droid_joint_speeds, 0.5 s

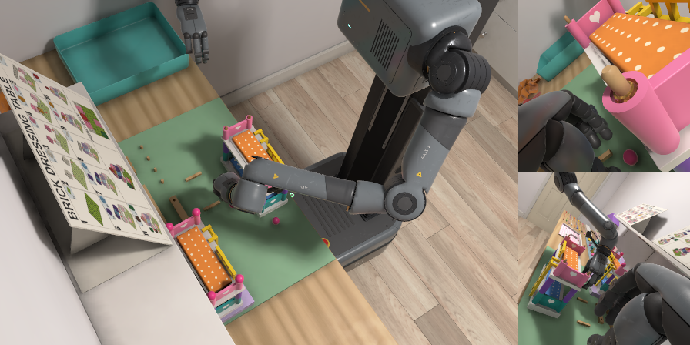R joints 68 103 -115 106 1 48 49, 428 -314 248, 10 32 -94, 27 90 34, 22, tips 17 28 123, 25 66 124, 6 66 124, -13 40 66. L joints 29 31 -46 89 70 -61 -50, 515 47 78, 0 0 -100, -5 100 0, 33, tips 17 -22 124, 26 -72 125, 6 -72 124, -13 -40 66. Torso joints 767. Base. Camera 860 647 1415, -29 -41 -86, -87 49 6

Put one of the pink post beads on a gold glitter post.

[0.00, 0.00, 0.00, 0.00, 0.00, 0.00, 0.00, 0.77, 0.000, 0.000, 0.000, 0.000, 0.000, 0.000, 0.000, 0.000, 0.000, 0.000, 0.000, 0.000, -0.05, -0.10, -0.08, -0.20, -0.03, 0.14, -0.13, 0.65, 0.000, 0.000, 0.000, 0.000, 0.000, 0.000, 0.000, 0.000, 0.000, 0.000, 0.000, 0.000, 0.000, 0.000, 0.000, 0.000]
